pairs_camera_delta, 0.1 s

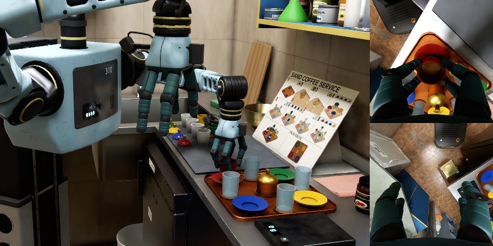R -25 -11 756, -3 96 27, 37 -24 90, 112, tips 19 -66 131, 19 66 131, -19 66 131, -19 -66 131. L 125 114 1314, -3 96 26, 61 -19 77, 35, tips 19 25 131, 19 -26 131, -19 -25 131, -19 25 131. Base. Camera 526, 3 -96 -27

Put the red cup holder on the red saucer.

R: position x=+0 y=+0 z=+0 thumb thumb_x=+0 thumb_y=+0 thumb_z=+0 index index_x=+0 index_y=+0 index_z=+0 middle middle_x=+0 middle_y=+0 middle_z=+0 ring ring_x=+0 ring_y=+0 ring_z=+0 | L: position x=+0 y=+4 z=+1 grip=-15 thumb thumb_x=+0 thumb_y=-5 thumb_z=-1 index index_x=+1 index_y=+9 index_z=-2 middle middle_x=+1 middle_y=+9 middle_z=-2 ring ring_x=+1 ring_y=-8 ring_z=-2 | base forward=+0 left=+0 turn_left=+0.0
